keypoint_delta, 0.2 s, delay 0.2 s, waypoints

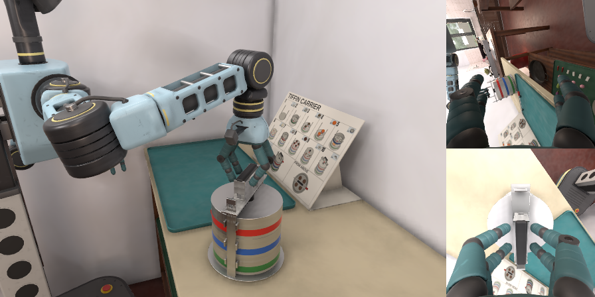R 45 301 587, -1 100 1, -90 -2 43, 30, tips 19 -23 130, 19 23 131, -19 23 131, -19 -23 131. L -373 416 944, 38 42 -82, -1 89 45, 112, tips 19 66 131, 19 -66 131, -19 -66 131, -19 66 131. Base. Camera 523, 0 38 93, 100 1 0

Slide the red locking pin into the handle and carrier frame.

R495465517507500498498501502t500500501i500500500m500500500r500500500 L500500500501500501500500500m500500500
